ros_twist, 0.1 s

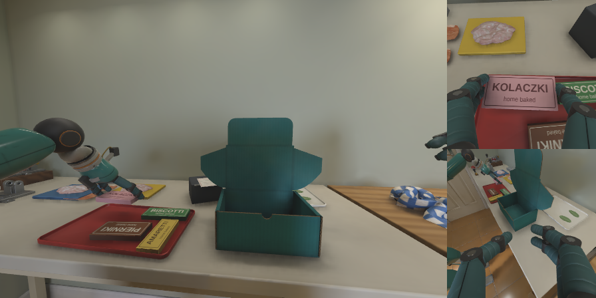R 457 -321 234, 43 74 -52, 86 -50 0, 30, tips 0 -24 146, 12 23 147, -12 23 147. L 623 373 72, 63 0 -78, -6 -100 -5, 111, tips 0 64 147, 12 -61 149, -12 -67 147. Base. Camera 200 9 254, 99 9 -9, 9 -100 0

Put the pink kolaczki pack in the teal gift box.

right_twist: {linear: {x: 0.000, y: 0.000, z: 0.000}, angular: {x: 0.00, y: 0.00, z: 0.00}}
right_gripper: {position: 0.030}
right_thumb: {thumb_x: 0.000, thumb_y: 0.000, thumb_z: 0.000}
right_index: {index_x: 0.000, index_y: 0.000, index_z: 0.000}
right_middle: {middle_x: 0.000, middle_y: 0.000, middle_z: 0.000}
left_twist: {linear: {x: -0.084, y: -0.235, z: 0.088}, angular: {x: 0.10, y: -0.24, z: 0.00}}
left_gripper: {position: 0.096}
left_thumb: {thumb_x: 0.000, thumb_y: 0.000, thumb_z: 0.000}
left_index: {index_x: 0.000, index_y: 0.000, index_z: 0.000}
left_middle: {middle_x: 0.000, middle_y: 0.012, middle_z: -0.001}
cmd_vel: {linear: {x: 0.000, y: 0.000}, angular: {z: 0.00}}
